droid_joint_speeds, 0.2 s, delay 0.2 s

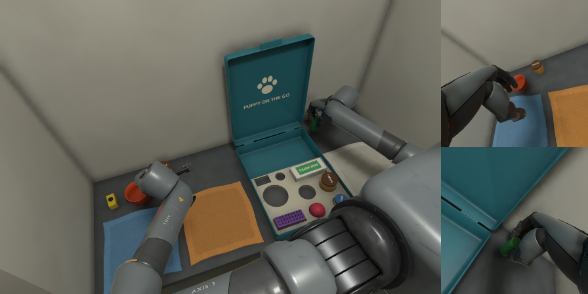R joints 12 18 -14 88 4 -62 27, 615 -276 75, -1 0 -100, 99 -14 0, 25, tips 16 25 124, 25 66 125, 6 67 124, -13 42 57. L joints 6 90 -34 119 36 -48 72, 526 411 198, 0 2 -100, -96 -29 -1, 51, tips 17 -13 123, 27 -81 125, 6 -81 124, -13 -40 66. Torso joints 753. Base. Camera 6 382 930, 61 -23 -76, -44 -89 -9

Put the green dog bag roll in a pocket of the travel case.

[-0.20, 0.06, -0.03, 0.60, -0.02, -0.39, 0.08, 0.89, 0.000, 0.000, 0.000, 0.000, 0.000, 0.000, 0.000, 0.000, 0.000, 0.000, 0.000, 0.000, -0.01, 0.00, 0.00, 0.00, -0.01, 0.01, 0.01, 0.46, 0.000, 0.000, 0.000, 0.000, 0.000, 0.000, 0.000, 0.000, 0.000, 0.000, 0.000, 0.000, 0.004, 0.000, 0.000, 0.00]
